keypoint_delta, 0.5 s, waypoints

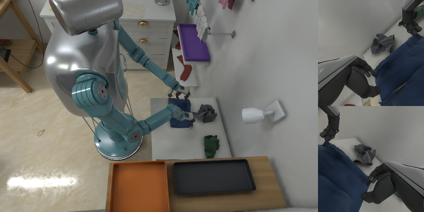R 262 1023 488, 7 100 0, 100 -7 6, 40, tips 15 19 124, 21 74 125, 4 74 126. L 249 1023 683, 7 100 1, -100 7 -7, 40, tips 15 -19 124, 21 -74 125, 4 -74 125. Base. Camera 1079, 7 86 51, 100 -8 0

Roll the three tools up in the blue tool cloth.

R527502499505502501513497501t500501500i500500500m500500500 L528502494514501501505498501t500500500i500501500m500500500 B500500500
